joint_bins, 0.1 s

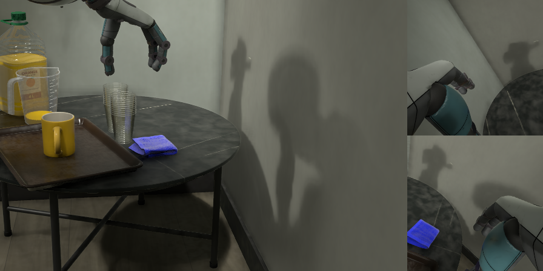R joints 75 80 -52 124 38 -61 72, 678 -412 688, 9 6 -99, 96 -29 6, 85, tips 22 5 153, 30 111 155, 6 110 155. L joints 79 12 -21 117 10 -108 25, 791 101 854, 14 0 -99, -99 0 -14, 119, tips 21 14 152, 30 -130 154, 6 -130 154. Torso joints 234. Camera -137 -1476 1001, 66 67 -34, 72 -69 4

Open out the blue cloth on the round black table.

136 120 123 125 126 122 128 181 128 128 128 128 128 128 128 128 128 128 128 128 128 128 128 128 255 128 128 128 128 128 128 128 128 128 128
